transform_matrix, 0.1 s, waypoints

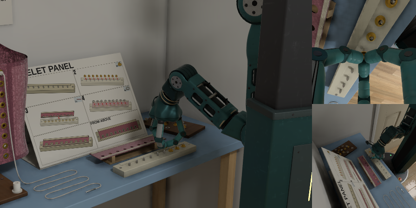R 318 149 792, 0 0 -100, -95 -31 0, 3, tips 0 -10 136, 9 5 137, -8 5 137. Base. Camera -1028 729 1391, 88 -36 -30, -37 -93 3
matrix: 0.307 -0.952 -0.002 0.318 -0.952 -0.307 0.003 0.149 -0.003 0.001 -1.000 0.792; gripper: 0.003; thumb: 0.000 -0.010 0.136; index: 0.009 0.005 0.137; middle: -0.008 0.005 0.137
base: 0.000 0.000 0.000

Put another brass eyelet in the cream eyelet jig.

matrix: 0.306 -0.952 -0.001 0.318 -0.952 -0.306 0.003 0.148 -0.004 0.000 -1.000 0.787; gripper: 0.000; thumb: 0.000 -0.005 0.132; index: 0.001 0.000 0.131; middle: -0.001 0.001 0.131
